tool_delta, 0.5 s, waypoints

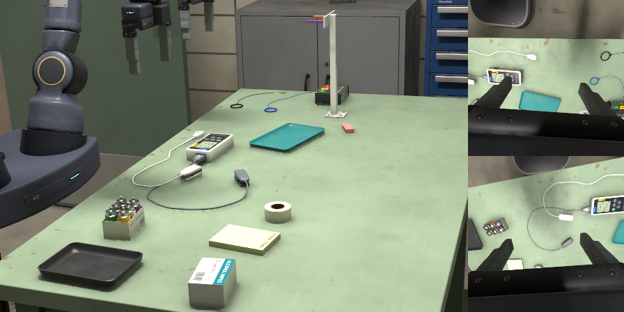R -184 323 1541, 0 100 0, 43 0 90, 110. L -106 336 1946, 0 100 0, 42 0 91, 110. Camera 1417, -2 33 95, 100 5 0

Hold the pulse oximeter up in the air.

R497503515485510492481 L488482521500500521500
